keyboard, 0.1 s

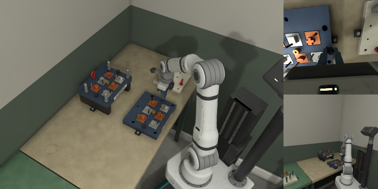R 168 1069 971, 0 100 0, 50 0 87, 21. Base. Camera 1142, 3 74 67, 100 -4 0

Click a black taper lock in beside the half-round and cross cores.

> a1 f2 s2 x21
